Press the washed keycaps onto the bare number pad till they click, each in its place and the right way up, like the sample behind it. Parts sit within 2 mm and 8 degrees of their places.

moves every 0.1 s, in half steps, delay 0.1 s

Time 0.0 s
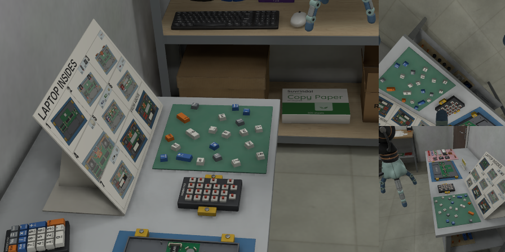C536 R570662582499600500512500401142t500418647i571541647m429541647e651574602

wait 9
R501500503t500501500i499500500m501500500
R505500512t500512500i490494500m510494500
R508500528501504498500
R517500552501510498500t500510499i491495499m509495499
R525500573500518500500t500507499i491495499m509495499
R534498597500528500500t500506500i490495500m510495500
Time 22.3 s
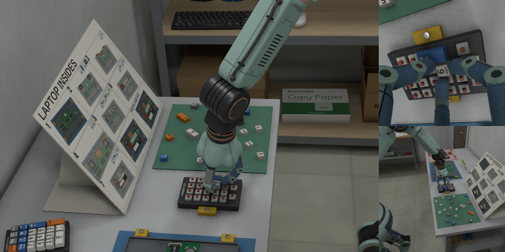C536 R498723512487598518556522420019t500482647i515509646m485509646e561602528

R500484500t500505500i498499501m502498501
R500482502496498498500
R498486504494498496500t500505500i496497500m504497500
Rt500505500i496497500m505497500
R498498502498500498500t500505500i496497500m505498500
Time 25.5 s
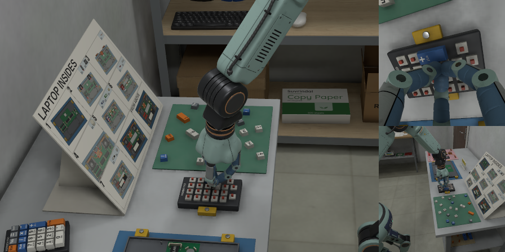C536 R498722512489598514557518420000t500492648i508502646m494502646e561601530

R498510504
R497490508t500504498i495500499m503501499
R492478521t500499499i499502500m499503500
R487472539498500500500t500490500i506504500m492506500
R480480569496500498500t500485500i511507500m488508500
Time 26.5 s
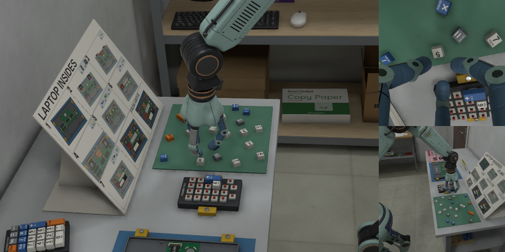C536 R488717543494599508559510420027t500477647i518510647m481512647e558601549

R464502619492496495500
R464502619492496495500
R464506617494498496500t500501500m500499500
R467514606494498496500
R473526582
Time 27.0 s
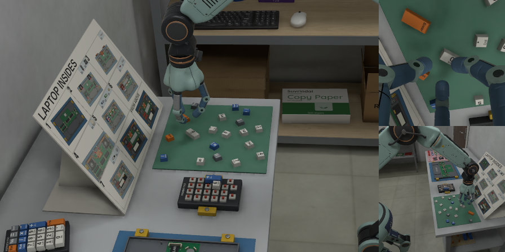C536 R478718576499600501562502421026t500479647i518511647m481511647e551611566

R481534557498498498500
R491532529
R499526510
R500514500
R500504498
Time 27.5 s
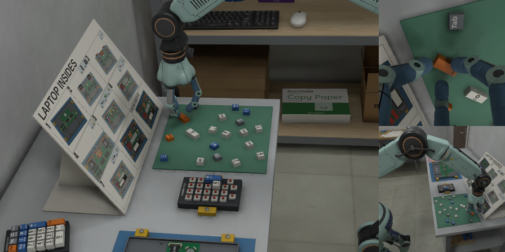C536 R475726586501600500563499422026t500479647i518511647m481511647e547618570

hold
hold
R500508500500502500500
R500516500
R500514500
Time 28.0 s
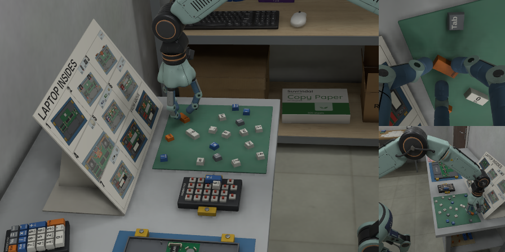C536 R475727586500600500562500422026t500479647i518511647m481511647e547619570

R500508500
R500506500
hold
R500500500
Rt500505500i495497500m505497500
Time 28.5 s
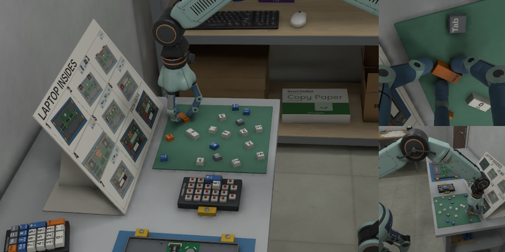C536 R475729586500600500562500422026t500479647i518511647m481511647e546620570

hold
Rt500505500m505497500
Rt500505500i495497500m505497500
Rt500502499i497498499m503499499
Ri496498498m504498498
Rt500502498
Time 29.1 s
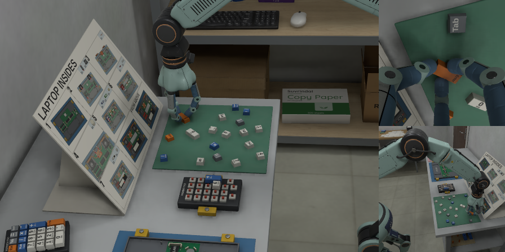C536 R475729586500600500562500422016t500484647i514508647m486508647e546620570

hold
Ri497499498m503499498
R500496500
R500492500
R500486500
R500484500
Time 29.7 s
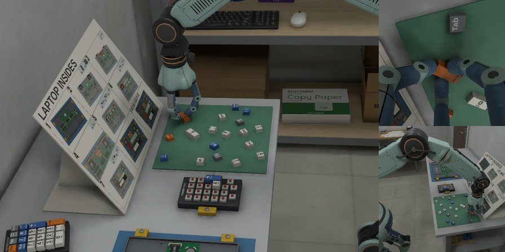C536 R475728586500600500562500422016t500484646i514508647m486508647e547619570

R500488500
hold
hold
hold
R502486496500504500500
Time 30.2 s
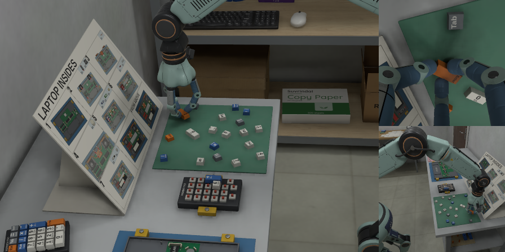C536 R475726586500600500562500422016t500484646i514508647m486508647e547618570

R505472486500510500500
R517464461500536500500
R530464436502564500500
R539470415502582500500
R544482405500592500500
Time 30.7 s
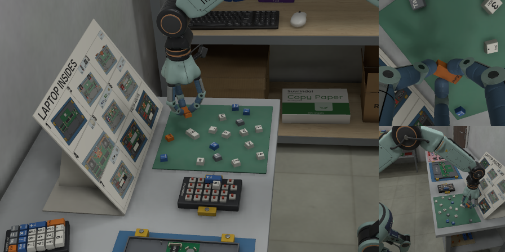C536 R481717574499600501524501403016t500484646i514508647m486508647e553607563

R545492401500600498500
R545496401500600498500
R544498403500600500500
R547500400498602500500
R545500401498598500500
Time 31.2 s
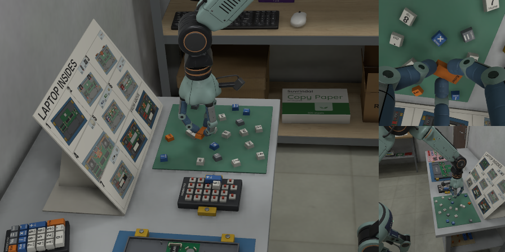C536 R493716546499600501436500423016t500484646i514508647m486508647e560598551

R544500403500600498500
R547502402500600498500
R544504403498596500500
R537512417498580500500
R530520436500558500500
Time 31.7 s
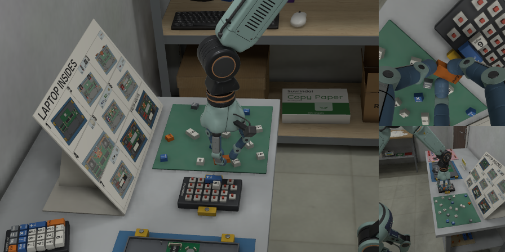C536 R505717521500600500400500498016t500484646i514508647m486508647e565595539

R517528461500534500500
R507526485
R502518498
R500506500
hold
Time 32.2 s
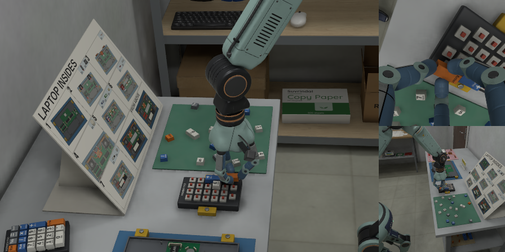C536 R507723516500600500401500513016t500484646i514508647m486508647e563597536

hold
hold
R498500502
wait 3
R500504500
R500508500
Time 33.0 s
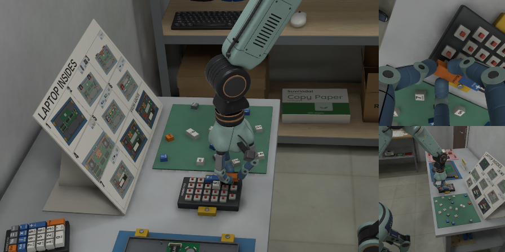C536 R507723516500600500401500513016t500484646i514508647m486508647e563597536

hold
Rt500501500i497499499m503499499
Ri499500500m501500500
Rt500499500i501501500m499501500
Rt500497500i503502500m497502500
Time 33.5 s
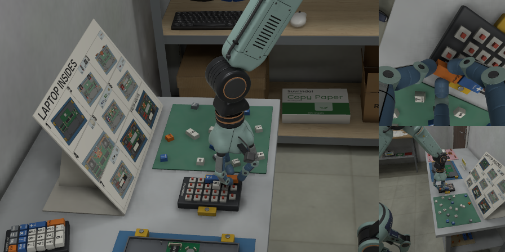C536 R507724516500600500401500513016t500484647i515508647m486508647e563598536

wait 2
Rt500499500
Rt500499500
hold
R500492500t500499500
R498484500498500496500t500505500i495497500m504498500
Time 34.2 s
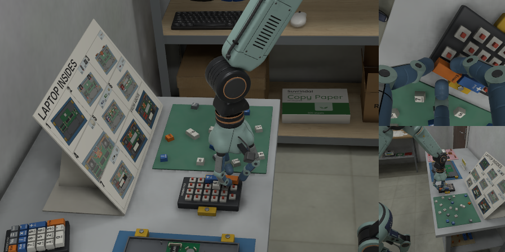C536 R507724516500600500401500513023t500480647i517510647m483510647e563597536

R492482501498500480500
R486486503495500465500t500505500i495497500m505497500
R486494501496500472500t500505500i495497500m505497500
Rt500505500i495497500m505497500
Rt500505500i495497500m505497500
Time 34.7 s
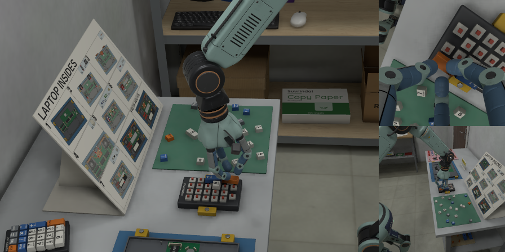C536 R505720516518598498402518512010t500487647i511506647m488507647e557603537

Rt500505500i495497500m505497500
Rt500505500i495497500m505497500
R500504500t500502500i498499499m502499499
R500510500t500504498i495497497m505497497
R500518500t500504498i494497497m505497497
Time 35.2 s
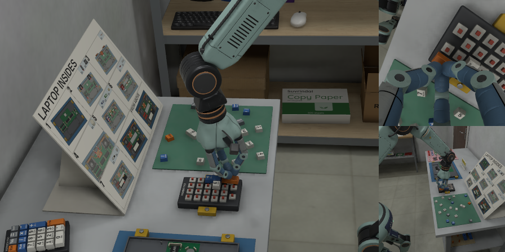C536 R505721516518598498402518512000t500492647i507504648m493504647e557603537

R500524500
R502526500
R504530500
R504530500
R506526501
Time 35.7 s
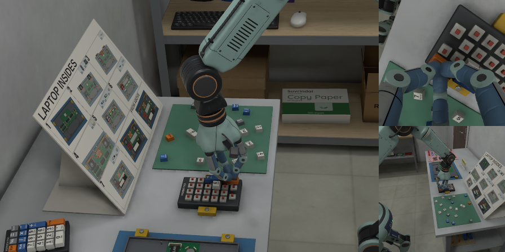C536 R505722516517599498402517512000t500491648i506501646m493501646e556604537

R506508501i496501499
R506490504500502498500t500504498
R502478518500508500500t500500498i500502499m501501499
R499470540500520500500t500492500i507505500m494504500
R496478570502548504500t500487500i511507500m489507500
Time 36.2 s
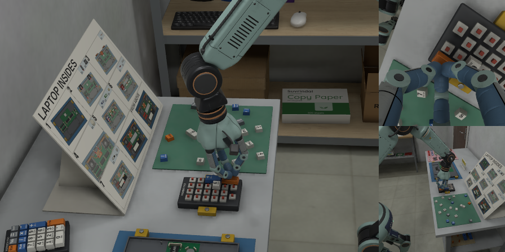C536 R505719519517598497403517517001t500491647i507504647m493504647e559601540

R496492592503576506500i511507500
R495498604503590506500
R495500606505594506500i503502500
R495500604508594505500i501500500
R495500602510592505500
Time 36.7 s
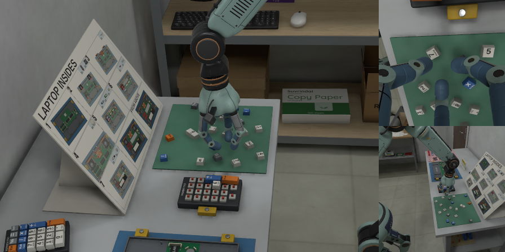C536 R504717544507599491440512579026t500479647i518511646m482510647e563595554

R495502604512594503500
R495502602510594501500
R495506600510592499500
R494512598510588499500
R495524580508568499500
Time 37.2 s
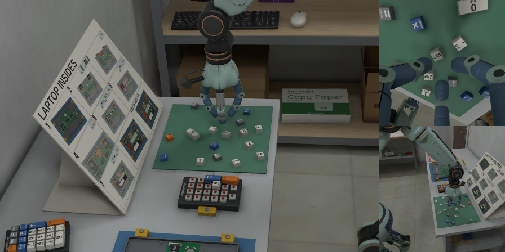C536 R502718572500600496522504598026t500479647i518510646m482510647e563596564

R497534560506548499500
R497534530504524498500
R499528508
R500514500
hold
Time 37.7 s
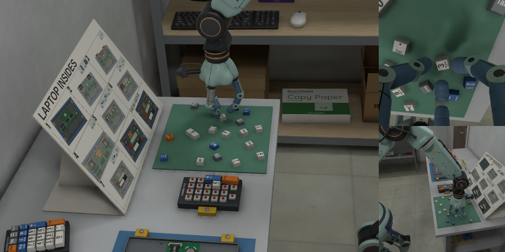C536 R501726583500600500550500586026t500479647i518510646m482510647e559601568

hold
R500510500
R500518500500502500500
R500516500
R500510500
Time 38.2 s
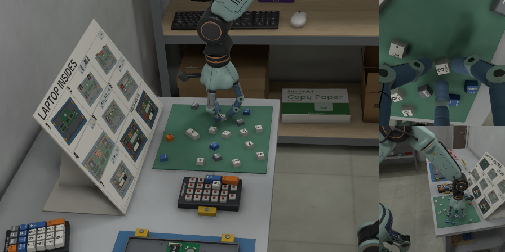C536 R501728583500600500551500586026t500479647i518510646m482510647e558602569

hold
R500502500
Rt500506500i496498501m505497500
Ri496498501
Rt500506500i495497500m505497500
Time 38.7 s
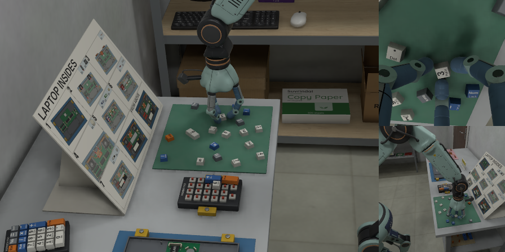C536 R501729583500600500551500586019t500483647i516509647m485509647e558602569

Rt500506499i494497499m505497499
Rt500502499i498499499m501499499
Rt500503498i496497498m504498498
hold
hold
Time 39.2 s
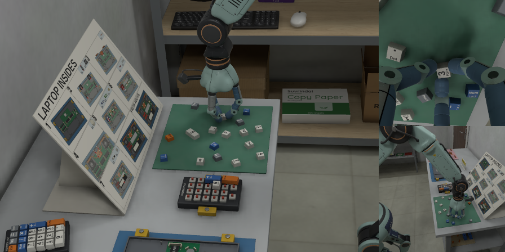C536 R501729583500600500551500586015t500485647i515509647m487508647e558602569

hold
R500496500
R500492500
R500486500
R500484500
R500488500
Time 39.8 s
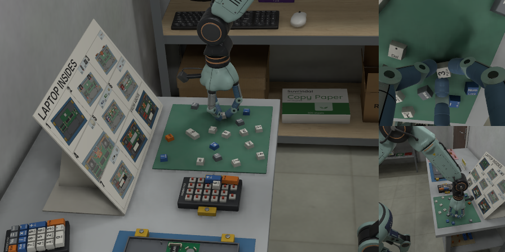C536 R501727583500600500551500586015t500485647i515509647m487508647e559601568

hold
hold
hold
R498486496500494500500
R499472488500484500500
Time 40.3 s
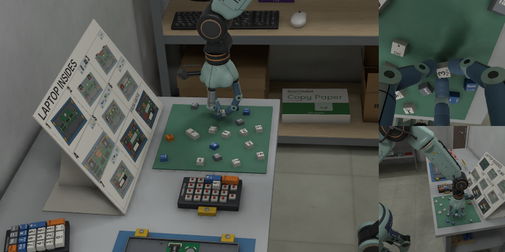C536 R501725583500600500549500587015t500485647i515509647m487508647e560600568

R500466472498454502500
R502470456496424502500
R500478450494410499500
R498484450494404499500
R498490448494402499500
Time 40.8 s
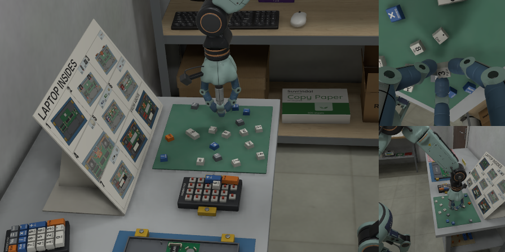C536 R501718572501600497484503599015t500485647i515508647m487508647e563596563

R501492446494400497500
R500494448494402497500
R501496446494402497500
R501498446496400496500
R501498446496400496500
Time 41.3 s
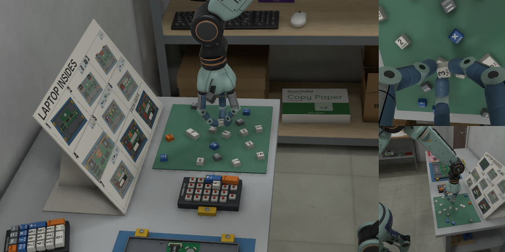C536 R502716557507600497412508546015t500485647i515508647m487508647e562596556

R499500446497402494500
R499500446499402494500
R499500446500402496500
R501500444500404496500
R503500444500404496500
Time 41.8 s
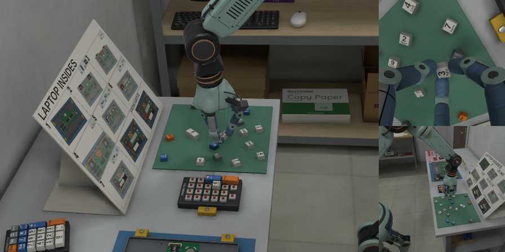C536 R502716542511599506410513458015t500485647i515508647m487508647e560598547

R503500446502402496500m502497498
R501500446504402496500
R501500446504402496500
R503502446504402498500
R503502446502402500500
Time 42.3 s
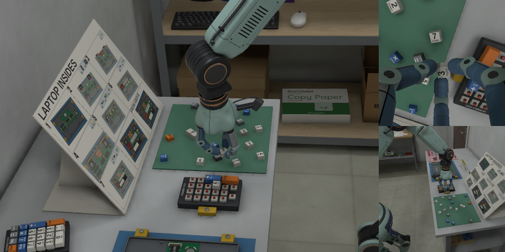C536 R502716528503598517480518404015t500485647i515508647m487507646e562598537

R503502446504402500500m503499499
R503506446504402500500
R503514444504410500500
R502520448502426502500
R503526468502456502500
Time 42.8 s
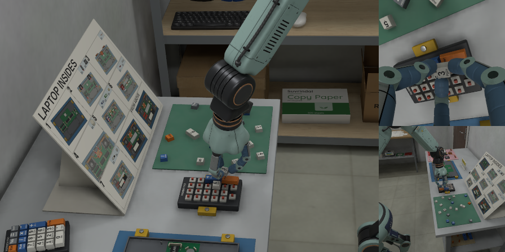C536 R502719513487598517558522422015t500485647i515508647m487507646e565597530

R501524488500484500500
R500518496
hold
R500502500
hold
hold
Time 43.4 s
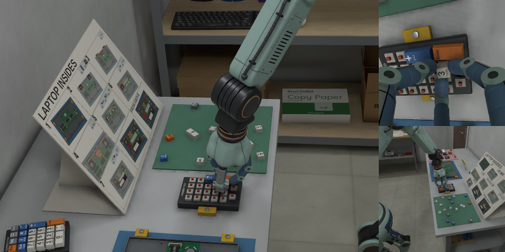C536 R502723511486598517564522426015t500485647i514508647m487507646e564599529

R500500502
hold
R500502502
hold
hold
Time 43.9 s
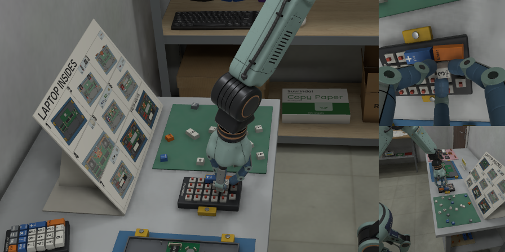C536 R502723511486598516564522426015t500485647i514509647m486507646e564599529

hold
R500504502
hold
R500504502t500502500i498497499m502499500
Rt500501500i500499500m501500500
Rt500499500i501500500m499501500
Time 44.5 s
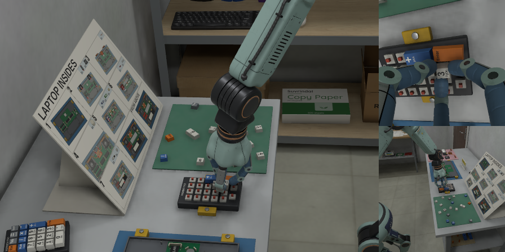C536 R502723511486598516564522426015t500485647i513509647m486507647e564599529

Rt500496499i504501500m498502499
Rm498502499
R500502500t500498500
R500500500i504501501
R500492500i505501501m498501501
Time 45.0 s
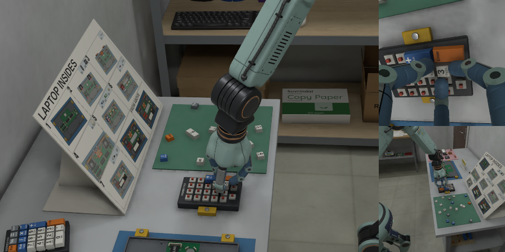C536 R502723511486598517564522426019t500481646i513510646m485508646e564599529

R500484500t500505500i499497501m502499501
R500482502496500498500
R498488504494500497500t500505500m504498500
R496494504496500498500t500505500i495497500m505498500
Rt500505500i495497500m505498500
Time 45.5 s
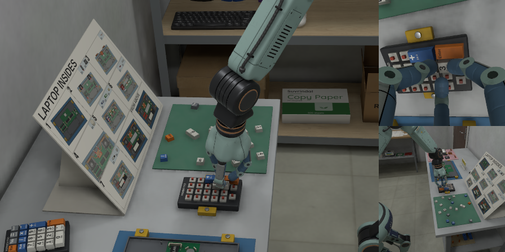C536 R502720512487598514564519426013t500486647i513507647m487507647e565597530

Rt500505500i495497500m504498500
Rt500505500i495497500m505497500
Rt500505500i495497500m505497500
R500504500t500504500i495497500m505497500
R502512500t500503499i496497498m504498498
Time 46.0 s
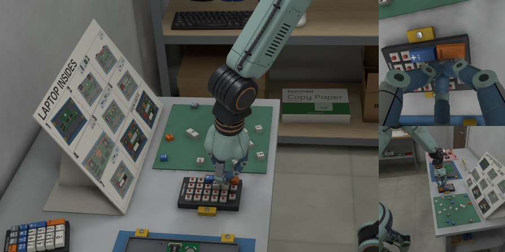C536 R502720512488598514564518426000t500493648i507504648m493505648e564598530

R502518500t500505498i494497497m505497497
R500522500
R498528500
R496530502
R496530502i494498498
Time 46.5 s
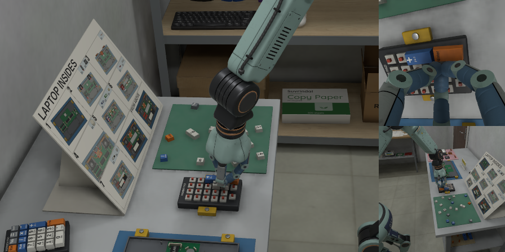C536 R503722511488598514564518425000t500492648i507502647m493502646e563599530

R496528502t500506497
R496510502i494499498
R496492506t500505497i495500499
R494478520t500500498i499502499m500501499
R495470538498502500500t500491499i507505499m493504499
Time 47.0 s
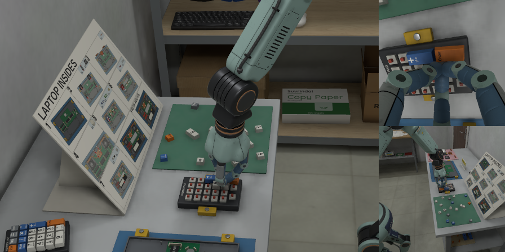C536 R502720513488598514564518426000t500492647i507504647m493504647e565597531

R492480570496510496500t500486499i511507499m489507499
R488492595495516494500t500488500i511507500m490506500
R484500611491518493500m493504501
R486500617490518495500t500498500i503501500
R486500619490520495500i501500500
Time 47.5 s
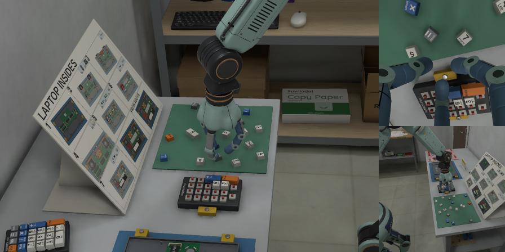C536 R499718538494600508554510417026t500479647i518511646m482510646e564595545

R486502621491520493500
R486508613493518493500
R487514603492516495500
R489524579494512497500
R494534552498508500500
